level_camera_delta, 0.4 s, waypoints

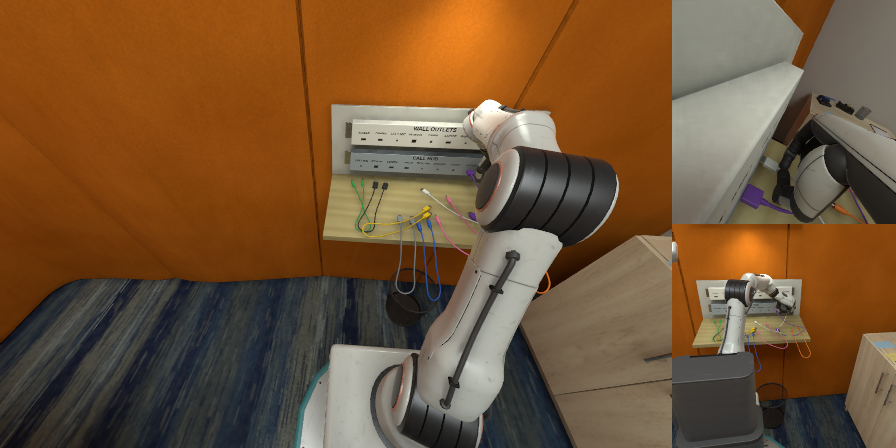R 538 488 638, 9 97 21, 99 -7 -8, 0, tips 24 55 155, 27 74 157, 10 64 90, -14 61 81, -31 59 73. Base. Camera 1418, 0 74 67, 100 0 0

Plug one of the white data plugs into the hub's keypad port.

R500495504507500499500t501507497i501494497m500500500r499500499l501500500 B500500500
